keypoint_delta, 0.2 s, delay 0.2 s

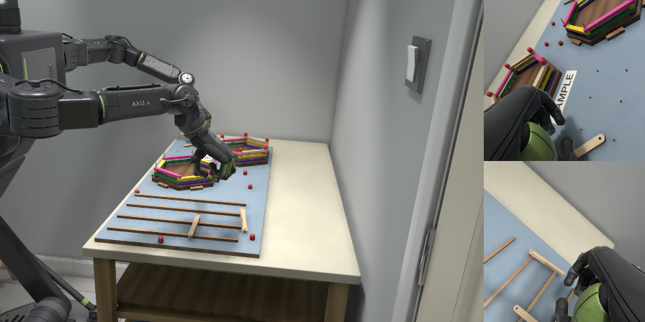R -53 416 1013, -14 99 8, 99 13 7, 9, tips 18 30 106, 18 64 108, 7 44 74, -10 40 66, -22 39 60. L -153 504 1663, -1 100 -1, -62 0 78, 8, tips 18 -30 106, 18 -63 108, 7 -43 74, -9 -40 66, -22 -39 60. Base. Camera 557, 2 34 94, 100 -5 0

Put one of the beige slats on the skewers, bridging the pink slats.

R500501500496499499505500500t500500500i500500500m500500500r500500500l500500500 L504524524497501505504501499i500500500m500500500r500500500l500500499 B500500500
